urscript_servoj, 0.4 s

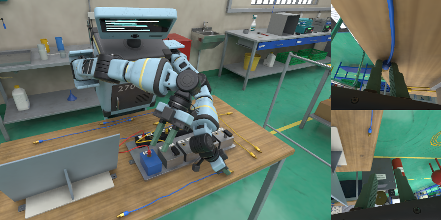R joints 135 -5 -114 40 -96 101 -78, 675 -138 273, 26 -59 -76, 91 41 0, 31. L joints 112 -2 -123 39 -103 84 -64, 683 187 17, 22 60 -77, -94 34 0, 14. Torso joints 425. Base. Camera 1103 -364 696, -74 42 -52, 47 88 4
servoj([2.3620, -0.0905, -1.9932, 0.6909, -1.6835, 1.7619, -1.3572]) # right
rq_move(182) # right
servoj([1.9607, -0.0384, -2.1400, 0.6780, -1.7991, 1.4607, -1.1120]) # left
rq_move(221) # left
set_torso([0.425])
set_base([0.000, 0.000, 0.0000])

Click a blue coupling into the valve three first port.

servoj([2.3624, -0.0899, -1.9931, 0.6927, -1.6835, 1.7620, -1.3560]) # right
servoj([1.9841, -0.0269, -2.1345, 0.7078, -1.7944, 1.4750, -1.1079]) # left
rq_move(254) # left
